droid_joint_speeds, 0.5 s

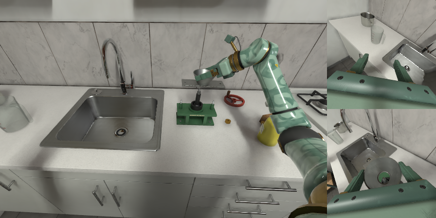R joints 39 51 10 91 -135 97 -54, 569 -460 1138, 74 38 -56, 44 -90 -2, 94. L joints 52 46 -25 129 67 -116 -96, 545 286 1170, 86 7 -50, 9 -100 1, 72. Torso joints 351. Base. Head -28 38. Camera 138 -40 1399, 70 -36 -62, -46 -89 0

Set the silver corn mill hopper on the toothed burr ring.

[-0.02, -0.03, -0.03, 0.02, -0.02, -0.03, 0.01, 0.24, 0.00, 0.00, 0.00, 0.00, 0.00, 0.00, 0.00, 0.35, 0.000, 0.000, 0.000, 0.000, 0.00, 0.00]
